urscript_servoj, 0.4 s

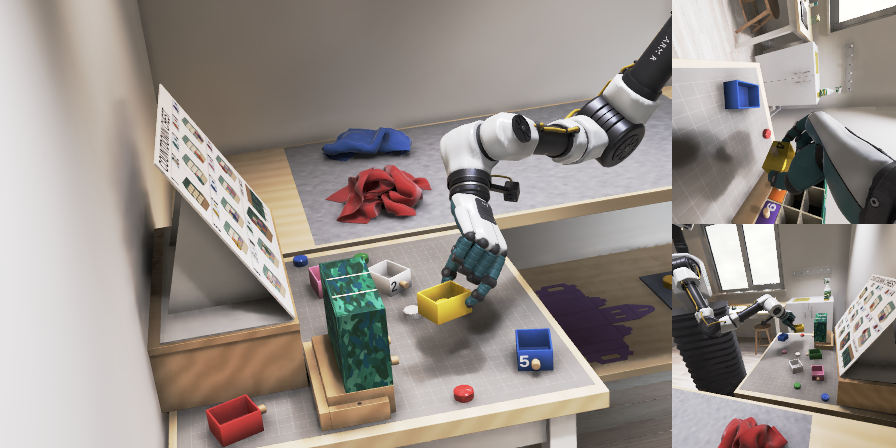R joints 11 30 102 59 -68 -85, 530 -311 107, 59 -13 -80, 21 98 0, 29, tips 15 15 124, 14 74 125, 6 45 63, -10 43 56, -22 42 51. Torso joints 399. Base. Camera 1444 540 772, -58 -71 -40, -74 67 -11
servoj([0.1990, 0.5318, 1.7718, 1.0282, -1.1782, -1.4880])
rq_move(178)
set_thumb([0.015, 0.015, 0.124])
set_index([0.014, 0.074, 0.125])
set_middle([0.006, 0.045, 0.063])
set_ring([-0.010, 0.043, 0.056])
set_little([-0.022, 0.042, 0.051])
set_torso([0.399])
set_base([0.000, 0.000, 0.0000])

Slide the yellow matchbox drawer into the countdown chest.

servoj([0.2956, 0.2937, 1.7309, 0.6750, -1.1949, -1.3468])
rq_move(219)
set_thumb([0.016, 0.034, 0.121])
set_index([0.017, 0.057, 0.121])
set_ring([-0.010, 0.044, 0.056])
set_base([0.000, 0.000, 0.0003])
